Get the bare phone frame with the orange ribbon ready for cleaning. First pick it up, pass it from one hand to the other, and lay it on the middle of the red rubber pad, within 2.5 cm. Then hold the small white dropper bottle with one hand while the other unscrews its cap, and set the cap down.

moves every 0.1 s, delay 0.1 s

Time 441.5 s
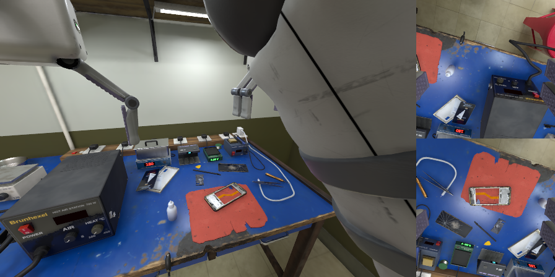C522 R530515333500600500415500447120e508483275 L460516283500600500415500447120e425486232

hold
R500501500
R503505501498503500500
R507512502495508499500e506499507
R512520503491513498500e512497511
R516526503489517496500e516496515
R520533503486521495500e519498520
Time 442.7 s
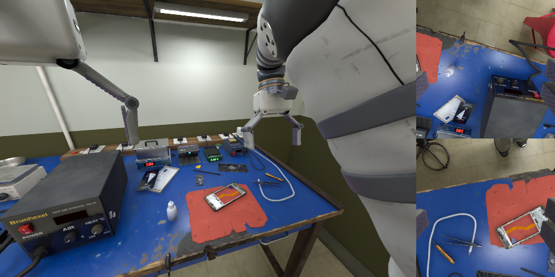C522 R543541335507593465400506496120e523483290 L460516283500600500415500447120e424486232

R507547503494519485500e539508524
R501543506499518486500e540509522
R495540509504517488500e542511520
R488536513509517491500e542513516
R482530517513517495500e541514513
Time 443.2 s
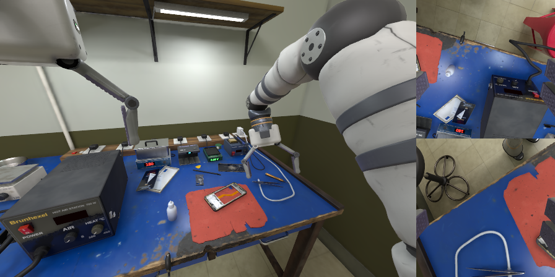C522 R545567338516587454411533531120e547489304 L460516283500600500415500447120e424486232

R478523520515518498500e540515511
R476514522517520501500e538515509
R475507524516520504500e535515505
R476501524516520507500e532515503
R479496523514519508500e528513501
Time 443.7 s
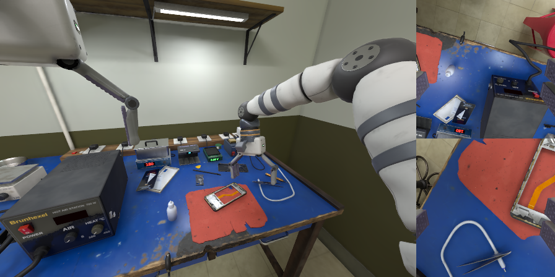C522 R535575348507596472426524562120e561496309 L460516283500600500415500447120e424486232

R484494519511516508500e523512501
R487493516509513507500e518509500
R491495511506510505500e513507500
R495497506504506503500e507504500
R498498503
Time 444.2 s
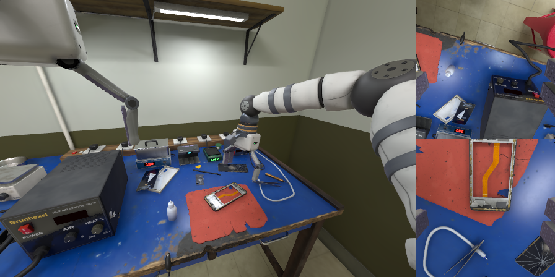C522 R526573357490599490444502583120e571502309 L460516283500600500415500447120e424486232

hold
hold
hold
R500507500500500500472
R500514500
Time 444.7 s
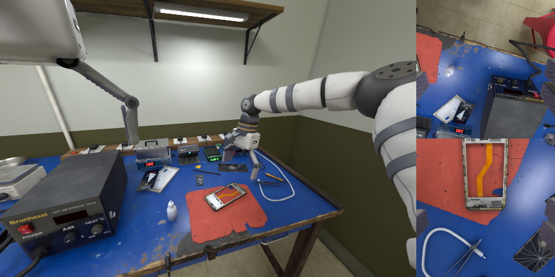C522 R526572358489599492446500584120e572502309 L460516283500600500415500447120e425486232

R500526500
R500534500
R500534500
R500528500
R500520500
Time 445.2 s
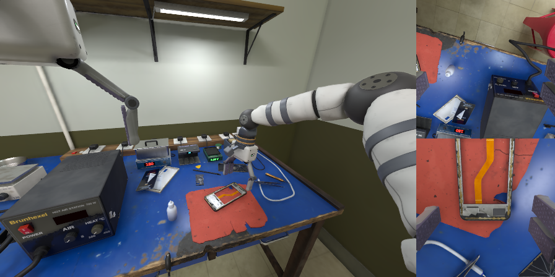C522 R526585358489599492446501584093e571506312 L460516283500600500415500447120e425486232

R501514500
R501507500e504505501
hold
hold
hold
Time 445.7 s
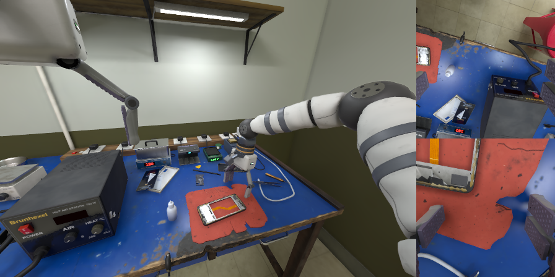C522 R526592358489599492446500584092e571509313 L460516283500600500415500447120e425486232

R499499500
R499494500
R499488498
R497485488500503500500
R494486476500507500500
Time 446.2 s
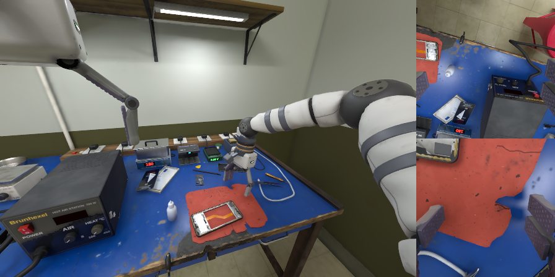C522 R526589357489599493446500584092e572506312 L460516283500600500415500447120e425486232

R491491467500510500500e516491487
R490497464499511500500e523506492
R493501471499509500500e522514497
R496501481499506500500e515512499
R497501490499503500500e506506500
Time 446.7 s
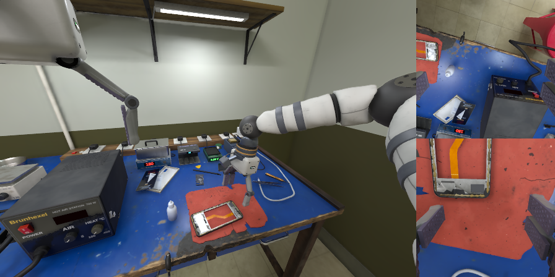C522 R522586343488599495460500591092e580506308 L460516283500600500415500447120e425486232

Re501503501
R500500500
hold
R500500499
R497500494e501503501
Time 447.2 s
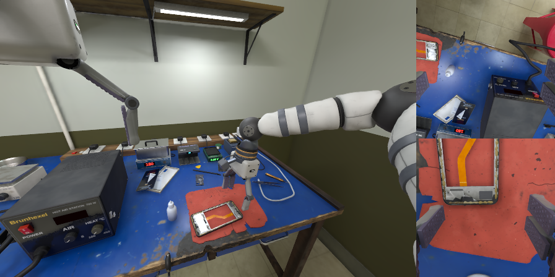C522 R521586340488599494462500592092e582508308 L460516283500600500415500447120e425486232

R493500489e503507502
R490506484500499500500e504510503
R490512483e502510504
R493514488e502510504
R497512495e501509504
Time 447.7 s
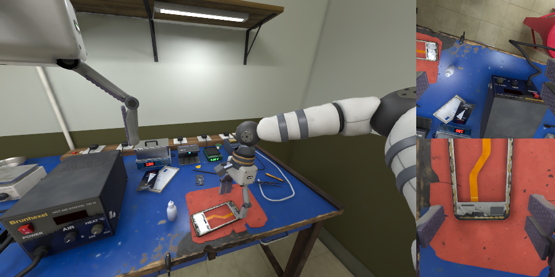C522 R518588334488599494461500592092e583511309 L460516283500600500415500447120e425486232

R499508499e501505502
Re501501500
hold
hold
R500500500501500500472 L502503502500497499500
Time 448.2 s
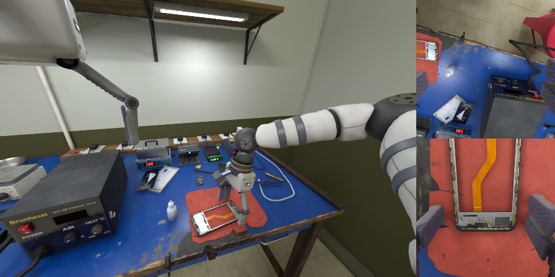C522 R517591333488599494461501592092e583513310 L460516283500600500415500447120e425486232

L503507505500493498500
R500498500e502503500 L504512508499489497500
R500496500e504505500 L506516511499486497500
R500494500e504505500 L507519513499483496500
R500492501e503504500 L508519513499482496500
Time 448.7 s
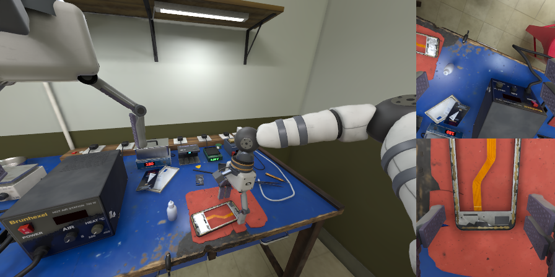C522 R517591333488599495461500592083e584514310 L462521286504600499424502435120e425487234

R500488501e503505500 L508519513499482495500
R499485501499499500500e503504500 L508520513500482495500
R497482502499497500500e500502501 L507520514500481495500
R495481504500496500500e496502503 L507520514499481496500e495513510
R492483506500494500500e493502505 L508520514499481496500e495514511
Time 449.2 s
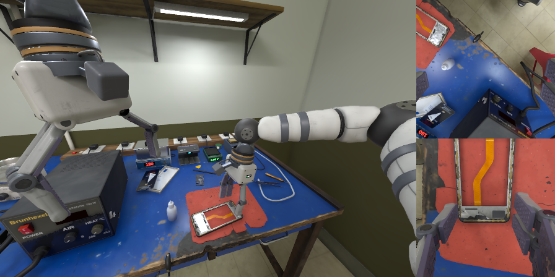C522 R517584334487599494460500592064e585516310 L465531293512599500450506414120e424491238

R491487507500493500500e490502506 L508520514500482495500e496511508
R491490506500493500500e489500506 L508520514500482495500
R492492505500494500500 L507520513500481495500
R493493505500495500500 L508519514500481496500
R495496504500496500500 L507520514499481495500
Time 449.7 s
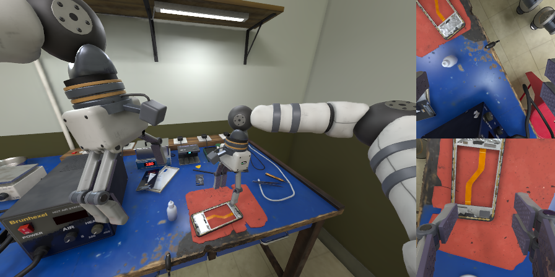C522 R512577337488599493450500586064e581516313 L470542300519598504482507402120e423496242

R497497503 L507520514499482495500
R499498502500499500500 L508520514500482495500
L508520513500482496500
L508520513500481496500
L507520514499481495500
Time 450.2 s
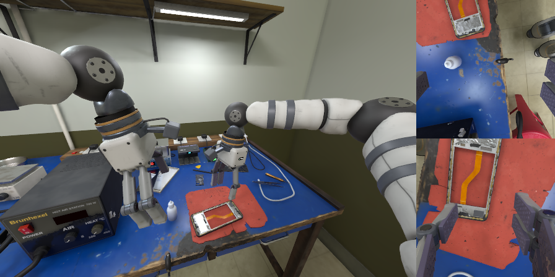C522 R511575338489599492446500584064e578515313 L474553308525596510520505402120e424500246

L507519514499482495500
L507518513500483496500
L507516512500484496500
L505513509500488497500
L503510507500491498500
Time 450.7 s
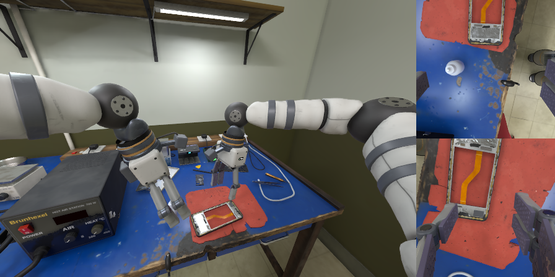C522 R511576338489599492446500584064e578515313 L478562315528595516547501412120e425502249

L502505504
hold
hold
hold
R502504498500502500528
R505510495500505500500
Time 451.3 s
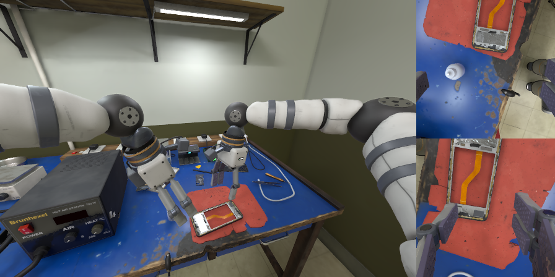C522 R511576338489599492446500584064e578515313 L479565317528594518554500416120e426503249

R511518491500509500500
R515524489500512500500
R513527490500510500500
R509525493500507500500
R504520497
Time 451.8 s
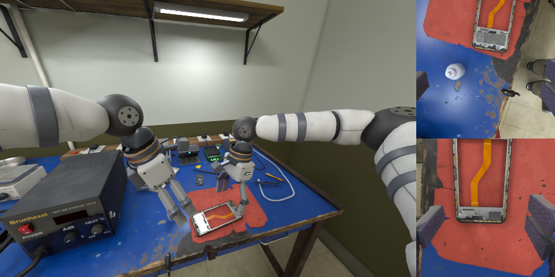C522 R516585334488599495459500591092e585520311 L479565317528594518554500416120e426503249

R501514499
R500508500500500500500
hold
hold
hold
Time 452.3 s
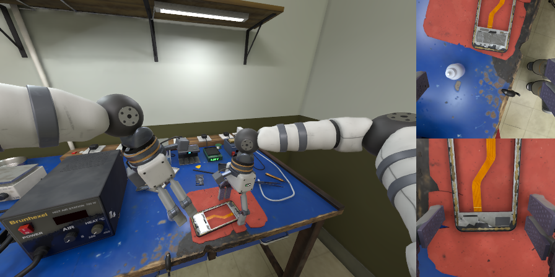C522 R517592333487599495462500593092e586522311 L479565317528594518554500416120e426503249

R500499500500500500473
hold
hold
hold
hold
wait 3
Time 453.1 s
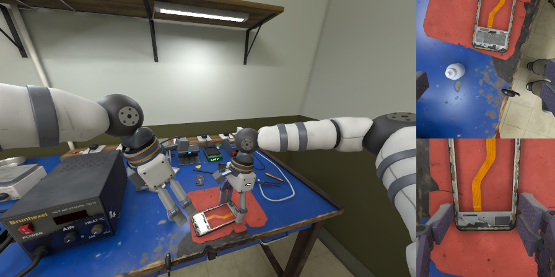C522 R517592333488599495462500593073e586522311 L479565317528594518554500416120e426503249

R500497500
R500492500500500500490
R498482501500499500500
R496471504500496500500
R492467508500492500500e491490502
R487473511500489500500 Le502497499
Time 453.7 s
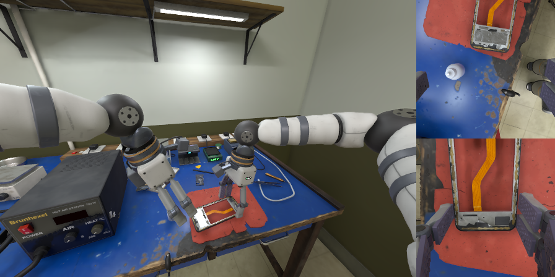C522 R516582334487599495459500591073e584518311 L479565317528594518554500416120e426503249

R486483510500489500500
R489489508500491500500
R495495505501495501500
R498497502
hold
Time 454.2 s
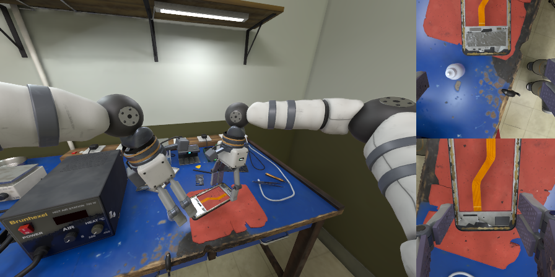C522 R511576338488599493446500584073e579515313 L479565317528594518554500416120e427502249

hold
hold
L505505503500499500470
L510511506
L517518510501499499500
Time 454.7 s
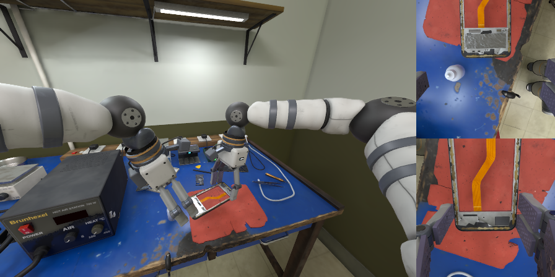C522 R511575338488599493446499584072e579515313 L481567318528594519555500416119e428504251

L519523512
R500500500499500500500 L516521510
L509515506
L504508503
hold
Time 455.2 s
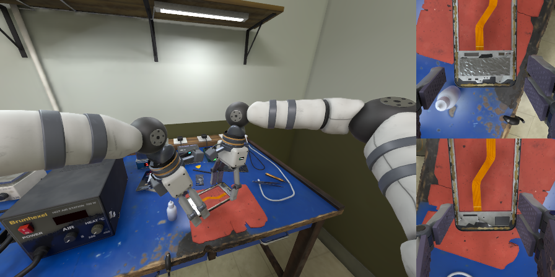C522 R511575338488599492446500584072e579515313 L487575322529594519555500417090e433508255

hold
hold
L500500500500500500476
hold
hold
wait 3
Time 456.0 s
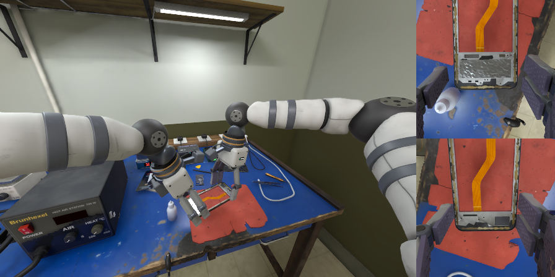C522 R511575338488599493446500584073e579515313 L487576322529594520555500417075e433509256

hold
hold
hold
L500499500500500500490
hold
hold
L500500500
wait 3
R500500500500500500517
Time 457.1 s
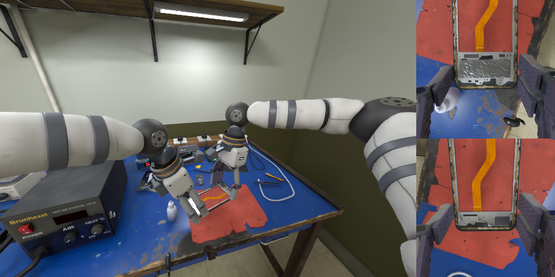C522 R511575338488599493446500584072e579515313 L487576322529594519555500417073e433509256

hold
hold
hold
hold
hold
R503497502
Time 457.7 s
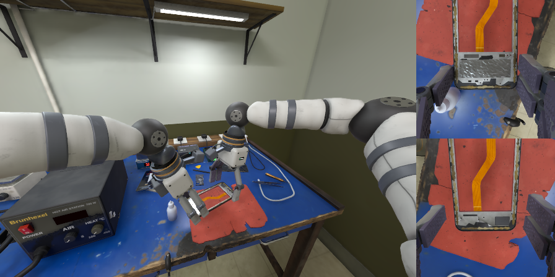C522 R511575338488599493446500584090e579515313 L487576322529594520555500417073e433509256

R507492506501501499500
R513486515502504498500 L503502502
R517483528502509495500 L507507505
R516485532502511494500 L515515510
R511490526502509495500 L524524516
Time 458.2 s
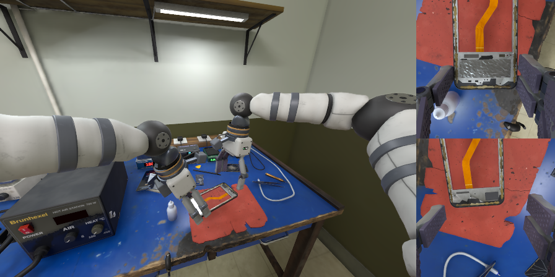C522 R517569346492600495453500588090e579514312 L489578323529594519555500417073e435510257

R506495516502506497500 L526528516
L520528512
L510522507
R499500500501500499500 L503516503
R500500500 L501510501
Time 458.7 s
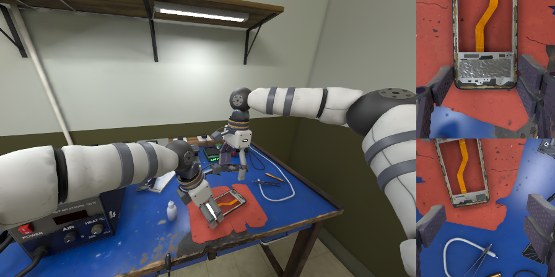C522 R519567352495600498460500591090e576512313 L498590329529594519555500417073e446521263

L500504500
hold
hold
L500502500501500500515
hold
hold
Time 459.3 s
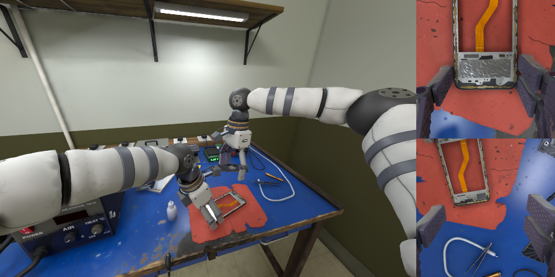C522 R519567352496600498460500591090e576511313 L498592329529594520555500417073e446522263

hold
hold
hold
L499496499
L497488498
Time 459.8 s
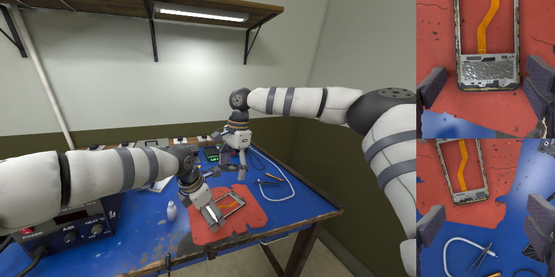C522 R519567352495600498460500591090e576511313 L498592329529594520555501417088e445522263

R498500499 L493478496503498497500e485478490
R494500497e497501502 L487470493508496492500
R486501493500501500500e493500503 L480468491512494488500
R477502489500502499500e486497504 L476471490513493487500
R469501486500503499500 L474476490512493487500
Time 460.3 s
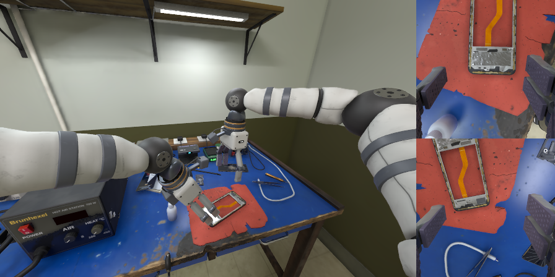C522 R514568349496600498461500592090e573511314 L491578326539584537562505422088e429508254

R464501483501504499500 L472481490513493486500
R462502482501504499500 L471487490513493486500
R461502481500504500500 L471492489513493487500
R462502482500504500500e471494503 L472498489512494487500
R463501482500504500500e470496502 L473503490512494486500e497485485
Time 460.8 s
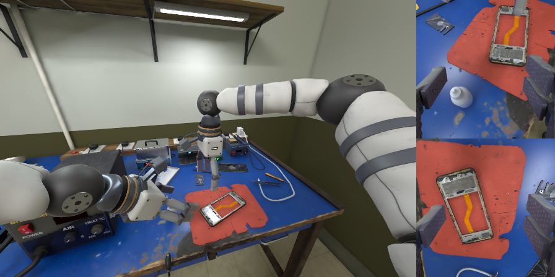C522 R496569341498600499467500594090e561506315 L477571321550564558572506431088e416501241

R462502482500504499500e468496501 L474509491513493486500e500493494
R461502481500504499500 L476513492513493487500e495507501
R463502482501503500500 L478516495514493488500e486522506
R466502484501503500500 L483522495513493487500
R473501488500503500500 L488521496511493489500
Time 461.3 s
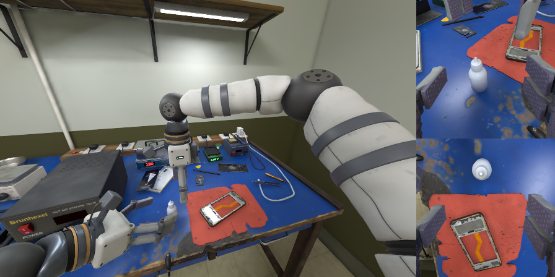C522 R477570332500600500473500596090e543504315 L465578317554536576581503441088e412502238

R481501492 L492517497508495492500
R490500495500501501500 L496510499505497496500
hold
hold
hold
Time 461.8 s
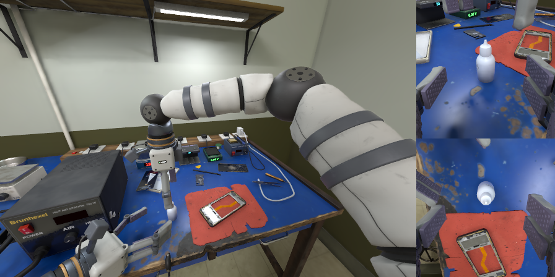C522 R470570328500600500476500597090e535503314 L462584315552523583585500447088e406515241

hold
R500501500500503500460 L504505505500500500460
R500502500500506500460 L507510511
R500503501500510500460 L511514519
R500502501500512500500 L513515523
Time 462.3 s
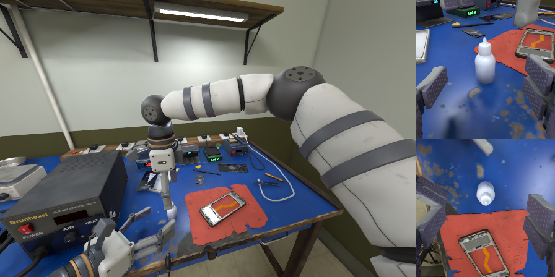C522 R470571328500600500482500598089e535503313 L464587319552523583585500447081e407517243

R500502500500511500460 L513512519
R500502500500508500467 L509507513
R500501500500504500500 L504503506
L501501503500500500500
hold
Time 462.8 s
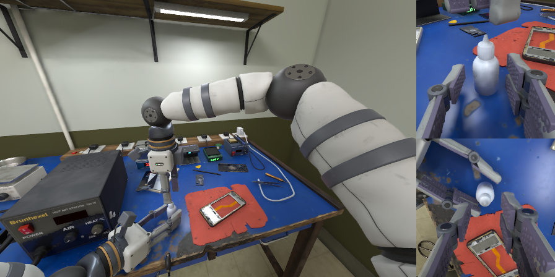C522 R470571329500600500496500600031e535502313 L468591326552523583585500447048e412522250

hold
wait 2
R500502499 L500500500500500500476
R500505499500501500500
R500511500e500507504
R500514500500501500500
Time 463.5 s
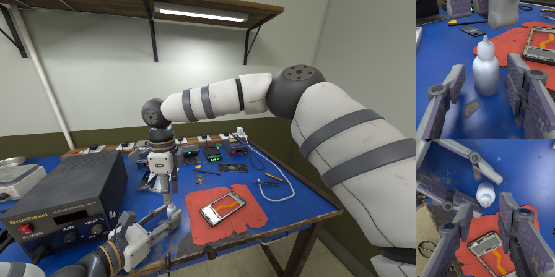C522 R470573328500600500497500600030e535503313 L468591326552523582585500447045e412523250

R500515500
R500514500500501500500
R500511500
R500506500 L500500500500500500494
R501503500
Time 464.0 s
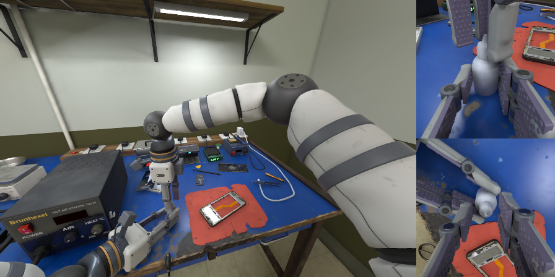C522 R470580328500600500498500600030e534506315 L468591326552523582585500447029e412522250

hold
R500500500
hold
R500500500500500500480
R500500500
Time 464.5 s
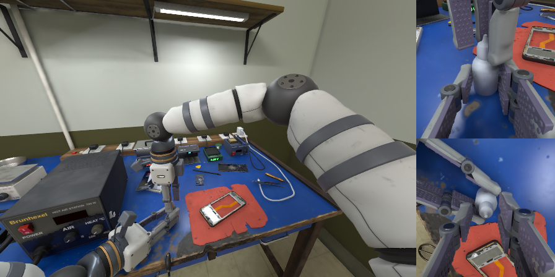C522 R470580328500600500498500600030e534506315 L468591326552523582585500447029e412522250

hold
hold
hold
hold
R500500500500498500500
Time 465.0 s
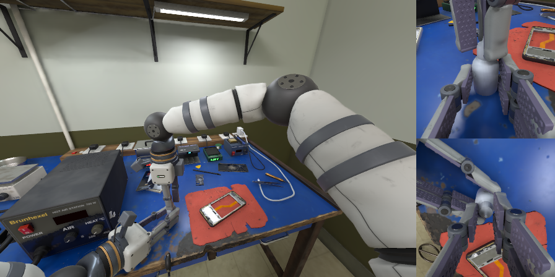C522 R470580328500600500498500600017e534506315 L468591326552523583585500447029e412522250

R500500500500489500500
R500500500500476500500
R500500500500461500500e503508505
R501500500500450500500
R501500500499444501500e505512507
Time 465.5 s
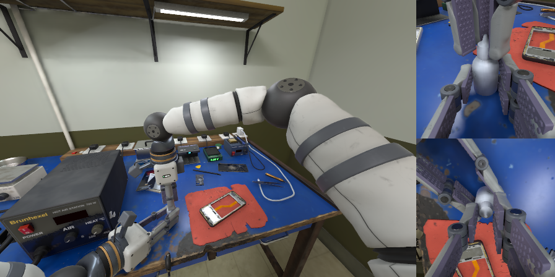C522 R470580328501600500458500591017e534507316 L468591326552523583585500447029e412523250

R501500500499442500500
R500500501500443500500e503511505
R500500501500443500500
R500500501500443500500 L500500500
R500500501500443500500e502509504
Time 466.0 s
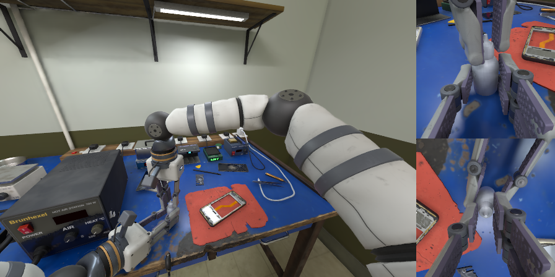C522 R470579328500600500401500511017e536512318 L468590326552523582585500447029e412522250

R500500500500443500500
R500500501500443500500
R500501500500442500500e499508503
R500500501500443499500
R500500501500443500500e501509503
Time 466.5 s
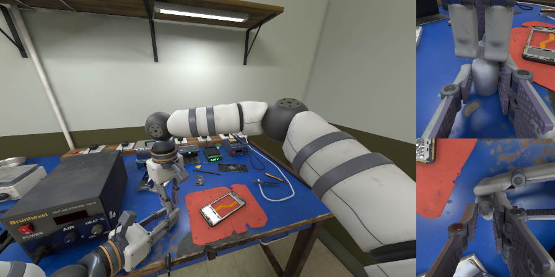C522 R470580329500600500447500415017e537517320 L468591326552523582585500447029e412522250

R500500501500443500500
R500500500500442500500
R500500500500443500500e499506502
R500500500501443500500
R500500500501443500500e499506503
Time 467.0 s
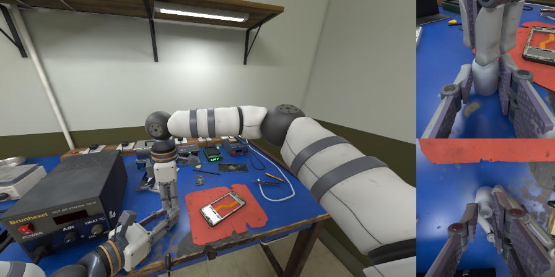C522 R470580329500600500536500407017e537520321 L468591326552523582585500447029e412522250

R500500500500443500500
R499500500500443500500e499507501
R500500500501443500500
R500500500501443500500e500505501
R500500500500442500500
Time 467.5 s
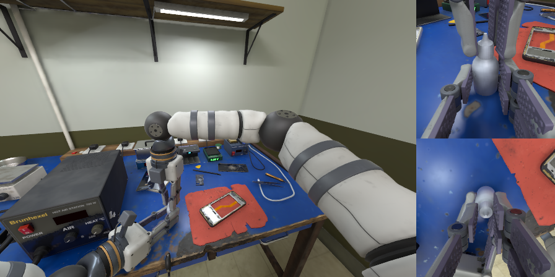C522 R470580328500600500599500483017e537523322 L468591326552523583585500447029e412522250

R500500500500443500500e500505501
R500500500500443500500
R500499500500443500500e499505501
R500498500501443500500
R500498500501445500500e500505501
